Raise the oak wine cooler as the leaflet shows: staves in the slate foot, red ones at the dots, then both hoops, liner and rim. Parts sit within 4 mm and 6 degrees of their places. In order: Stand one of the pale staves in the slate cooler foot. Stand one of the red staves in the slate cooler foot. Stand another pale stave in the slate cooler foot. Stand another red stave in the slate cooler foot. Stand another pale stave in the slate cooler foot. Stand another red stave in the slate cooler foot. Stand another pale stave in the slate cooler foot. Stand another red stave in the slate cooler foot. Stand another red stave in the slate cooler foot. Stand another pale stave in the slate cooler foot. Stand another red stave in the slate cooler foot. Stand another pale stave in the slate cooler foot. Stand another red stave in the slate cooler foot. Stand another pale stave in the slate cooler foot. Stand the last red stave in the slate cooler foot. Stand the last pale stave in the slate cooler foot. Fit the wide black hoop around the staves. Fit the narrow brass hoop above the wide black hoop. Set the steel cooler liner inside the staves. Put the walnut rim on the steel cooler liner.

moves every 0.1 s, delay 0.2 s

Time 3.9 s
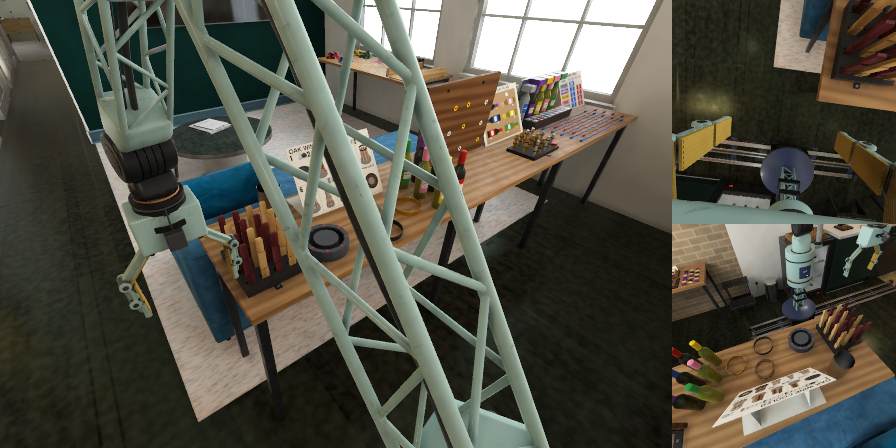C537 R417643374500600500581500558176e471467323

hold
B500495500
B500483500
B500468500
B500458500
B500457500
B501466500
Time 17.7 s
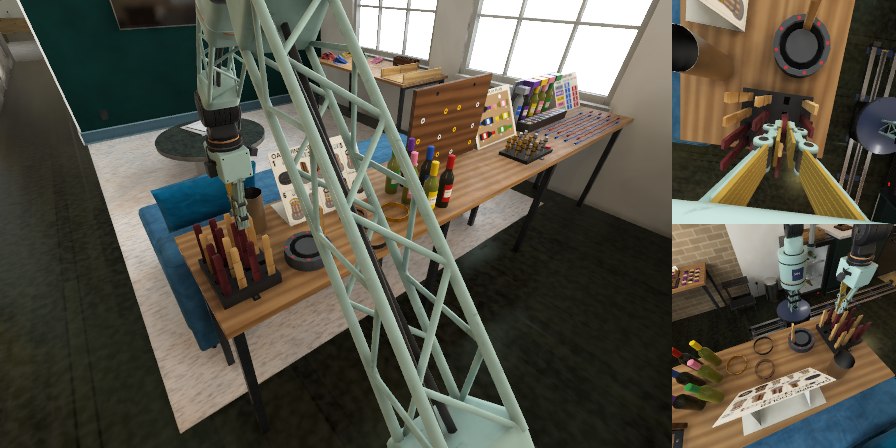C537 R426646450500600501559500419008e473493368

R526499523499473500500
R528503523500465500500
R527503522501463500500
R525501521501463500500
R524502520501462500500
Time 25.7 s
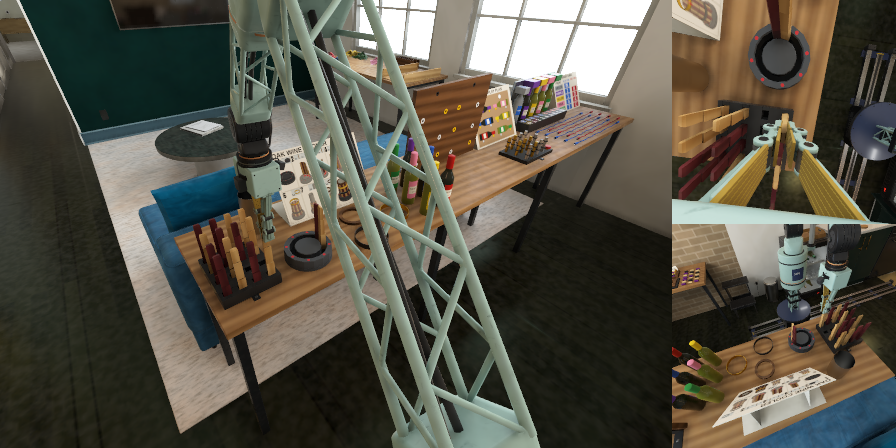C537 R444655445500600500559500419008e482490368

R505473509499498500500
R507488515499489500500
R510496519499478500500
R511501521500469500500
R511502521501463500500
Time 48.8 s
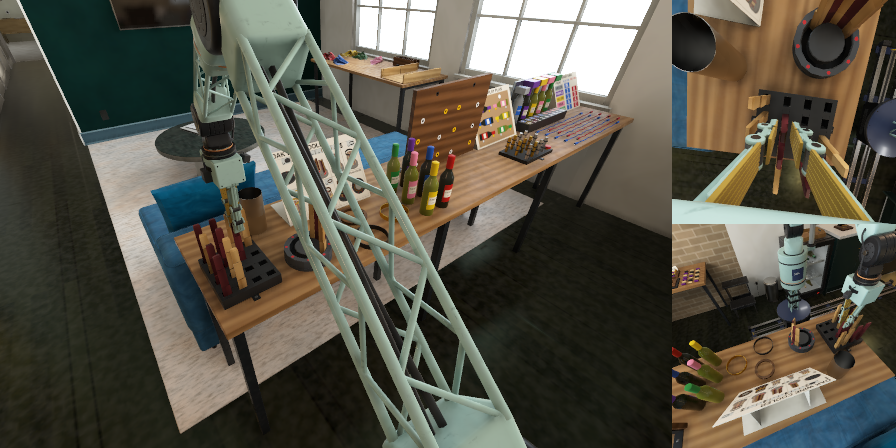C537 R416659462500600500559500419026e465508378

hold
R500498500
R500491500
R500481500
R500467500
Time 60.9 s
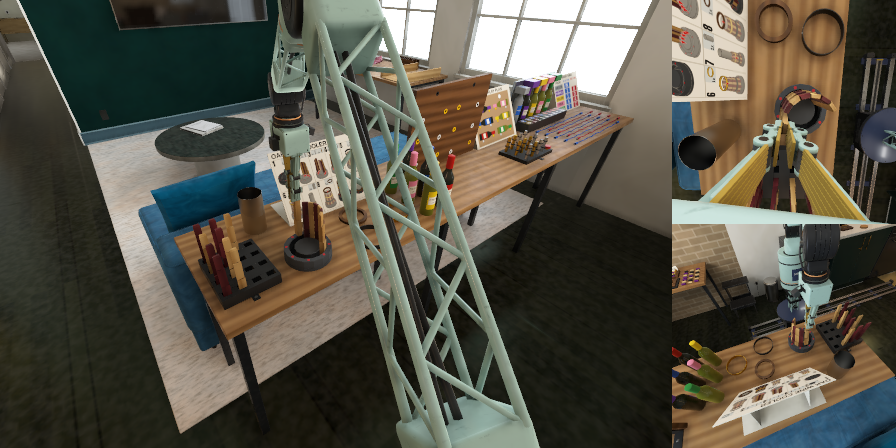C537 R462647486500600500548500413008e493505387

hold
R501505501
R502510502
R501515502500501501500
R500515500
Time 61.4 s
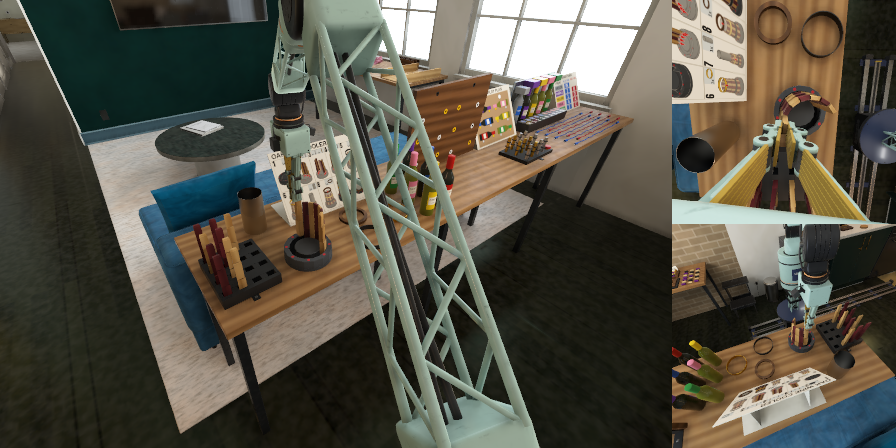C537 R463648486500600500548500413008e493505388

R500515500
R500515500
R500514500
R500511500
R500506500
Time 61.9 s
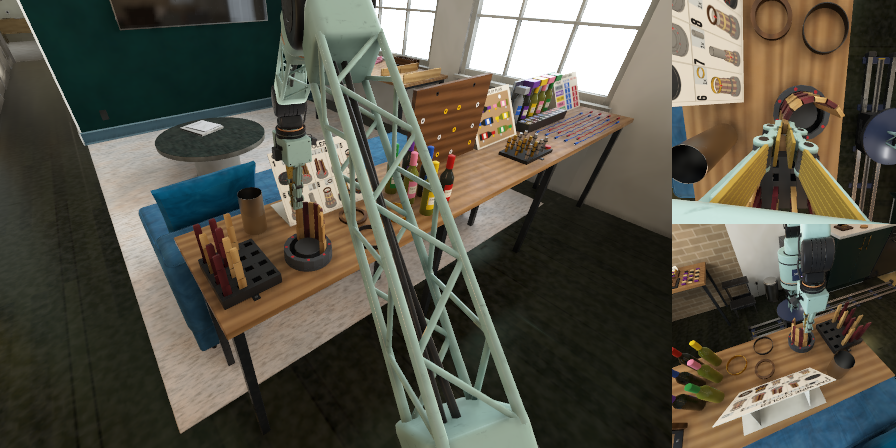C537 R463656487500600500548500412008e493509391

hold
hold
R500501500500500500517
hold
hold
hold
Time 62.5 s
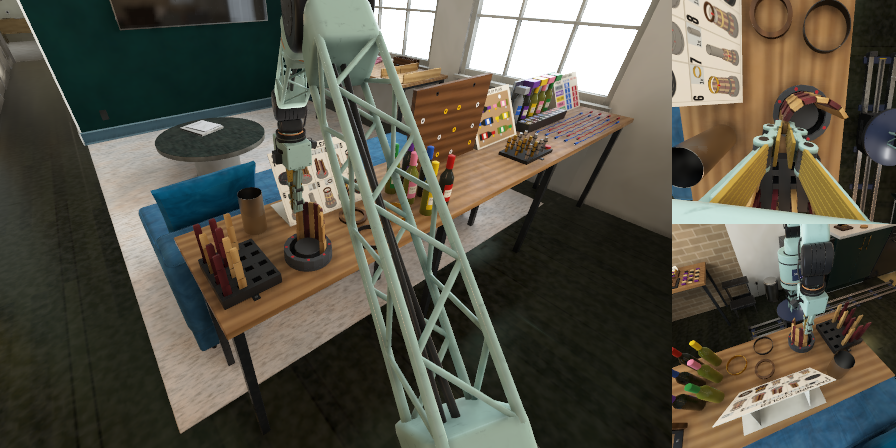C537 R463658487500600500548500412008e493510392

hold
hold
R500495500
R500487500
R498475499
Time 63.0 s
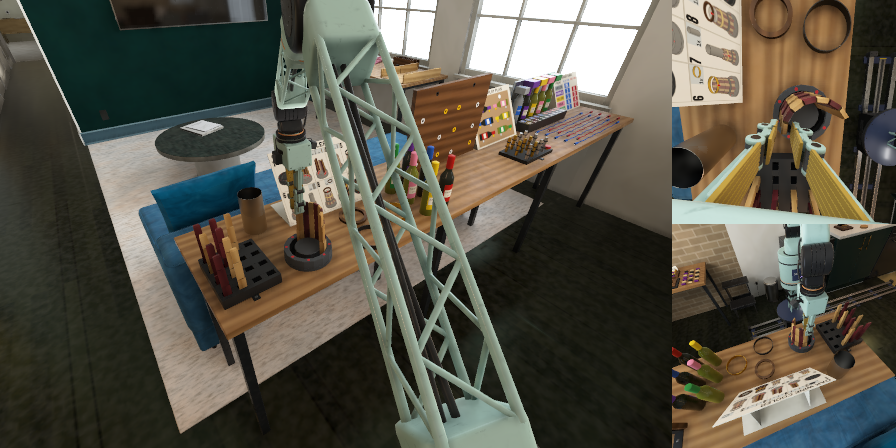C537 R463658486500600500548500412026e493510392

R494465497
R482466490500499500500
R466479481500498500500
R452493473499497499500
R444499468499496499500
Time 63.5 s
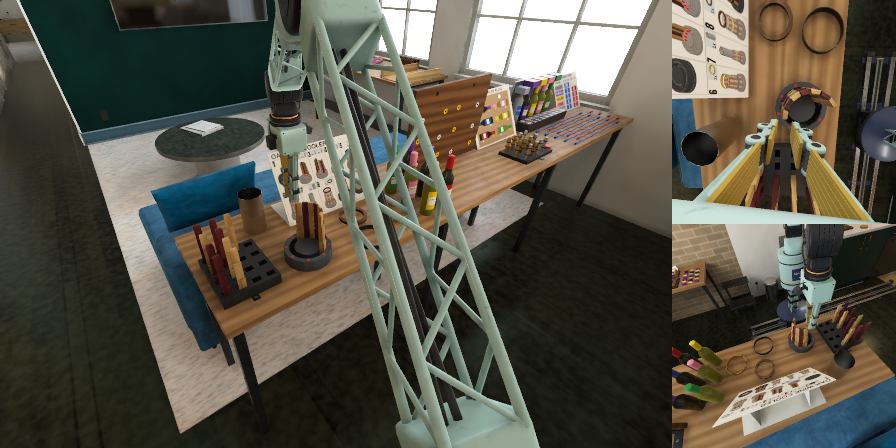C537 R458644484499600501548501412026e492504386

R440499466500495500500
R439500465500495500500
R440500466499495501500
R440500467499495501500
R447504471499496501500
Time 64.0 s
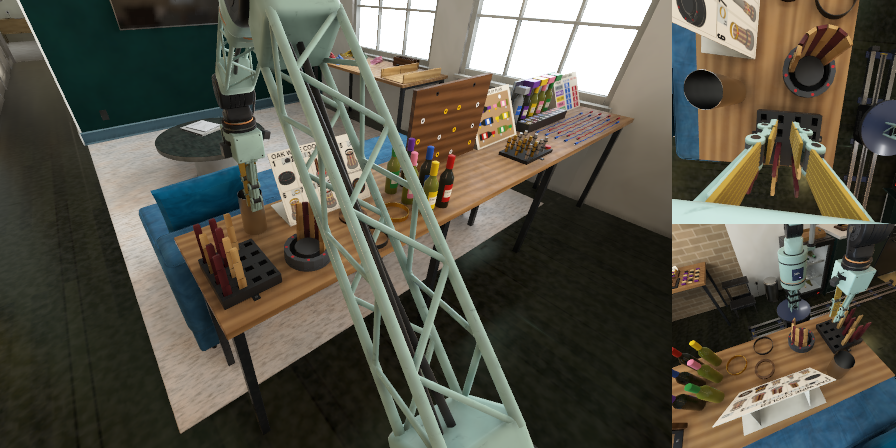C537 R428643467501600501555500416026e477500376

R457512476
R473523485
R488534493
R497535498
R500527500
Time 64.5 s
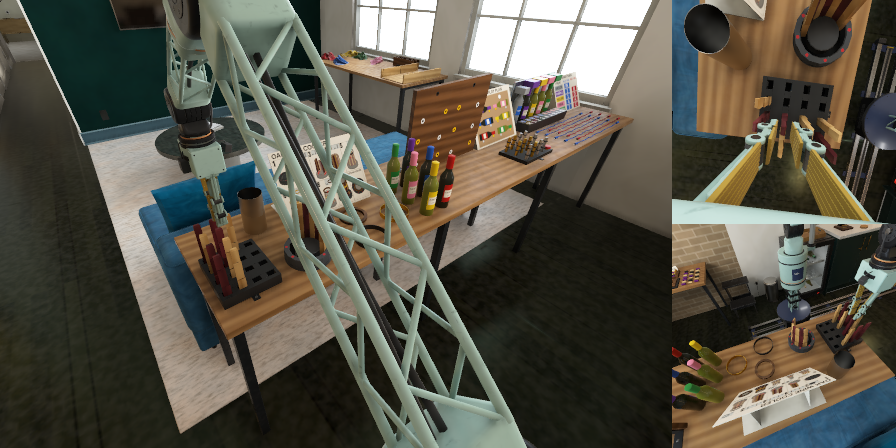C537 R406652455501600500559499419026e461504372

R501514500
hold
R500501500
hold
hold
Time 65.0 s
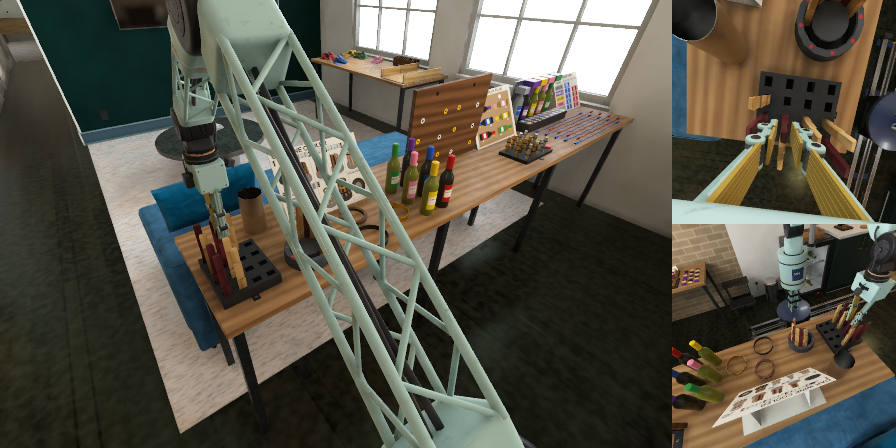C537 R406659455500600500559500419026e460508374

R500500500500500500474
hold
hold
hold
hold
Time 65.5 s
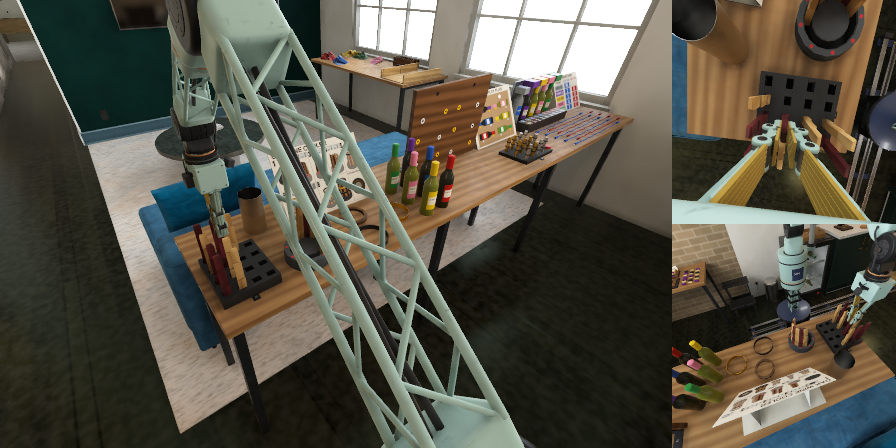C537 R406659455500600500559500419009e460507374

hold
R500495500
R500487500
R501475500
R501463500
R503462501500499500500
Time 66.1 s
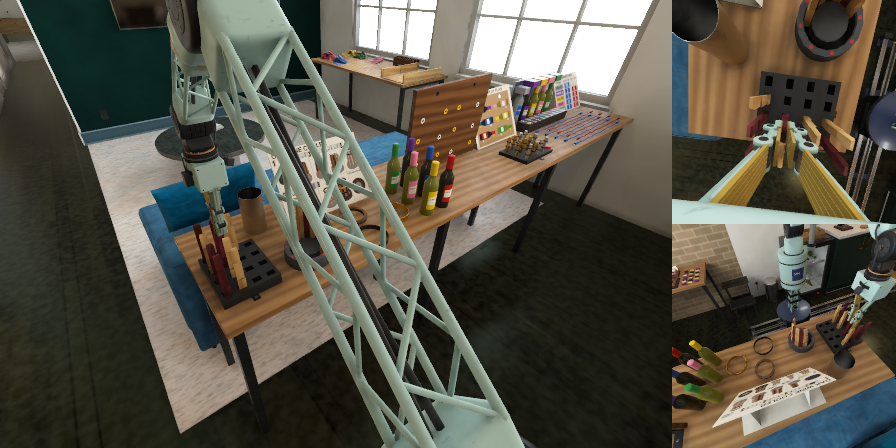C537 R406657455500600500559500419008e460506373

R508471504500497500500
R514486507499489500500
R519495509499477500500
R520499510500468500500
R518501509500463500500
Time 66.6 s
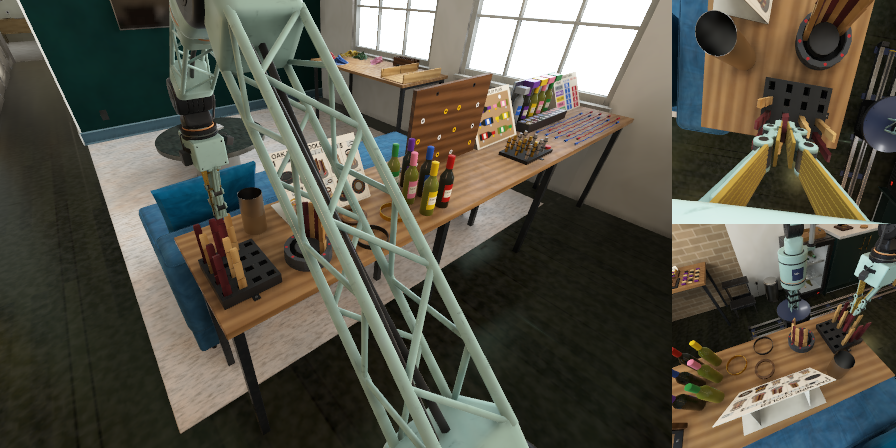C537 R410642456499600500567500426008e466499370

R515502507500462499500
R515502507500461499500
R515501507501461499500
R515501507501461499500
R515501506500460499500
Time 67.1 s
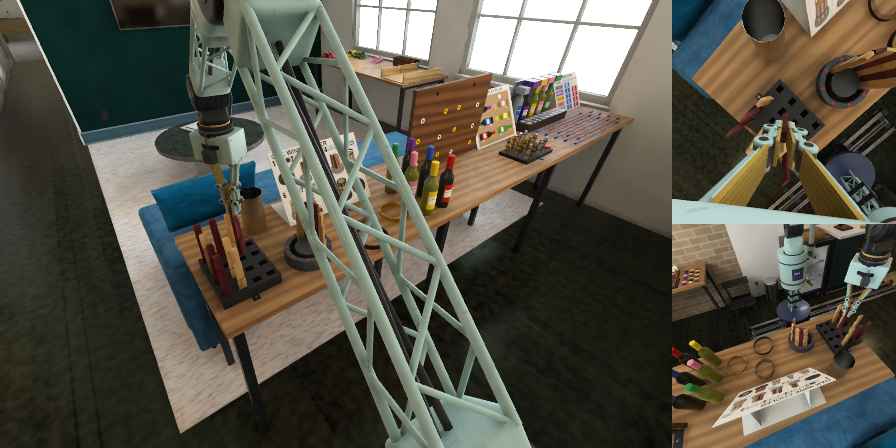C537 R418642460499600499597500478008e470499372

R515501507500459500500
R515501507500459500500
R515501507500459500500
R515501507500459499500
R516501507500460499500
